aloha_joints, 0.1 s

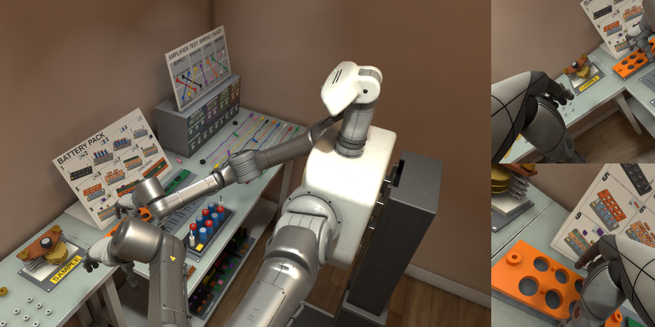R joints 56 0 -62 64 12 -77 75, 707 129 30, 2 0 -100, 100 -6 2, 62, tips 10 -3 133, 16 105 135, 7 47 80, -11 44 71. L joints -15 97 6 144 53 -58 64, 464 401 247, 0 0 -100, -100 0 0, 104, tips 9 10 133, 25 -112 135, 7 -113 135, -11 -113 131. Torso joints 753. Base. Camera -19 739 1013, 33 -71 -62, -89 -46 5
[-0.263, 1.697, 0.102, 2.521, 0.933, -1.020, 1.121, 1.00, 0.009, 0.010, 0.133, 0.025, -0.112, 0.135, 0.007, -0.113, 0.135, -0.011, -0.113, 0.131, 0.972, -0.005, -1.074, 1.115, 0.211, -1.342, 1.313, 0.60, 0.010, -0.003, 0.133, 0.016, 0.105, 0.135, 0.007, 0.047, 0.080, -0.011, 0.044, 0.071, 0.753, 0.000, 0.000, 0.000]

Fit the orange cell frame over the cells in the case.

[-0.262, 1.697, 0.099, 2.521, 0.931, -1.019, 1.123, 1.00, 0.009, 0.010, 0.133, 0.025, -0.112, 0.135, 0.007, -0.113, 0.135, -0.011, -0.113, 0.131, 0.974, -0.005, -1.098, 1.093, 0.219, -1.317, 1.331, 0.60, 0.010, -0.002, 0.133, 0.016, 0.105, 0.135, 0.007, 0.046, 0.080, -0.011, 0.044, 0.071, 0.753, 0.000, 0.000, 0.000]
